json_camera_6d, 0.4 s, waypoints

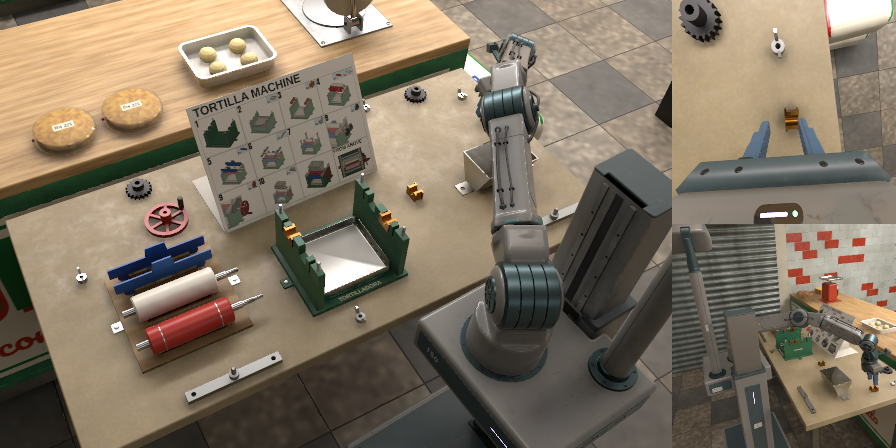R 401 -301 1880, -12 48 87, 92 -27 28, 40. Base. Camera 2103, 4 -64 -76
{"arm": {"position": [0.401, -0.301, 1.880], "rotation": [-0.376, -0.831, 0.411, 0.918, -0.275, 0.285], "gripper": 0.040}, "base": [0.000, 0.000, 0.000]}

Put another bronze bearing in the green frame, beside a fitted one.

{"arm": {"position": [0.411, -0.294, 1.895], "rotation": [-0.366, -0.835, 0.410, 0.922, -0.265, 0.283], "gripper": 0.040}, "base": [0.000, 0.000, 0.000]}
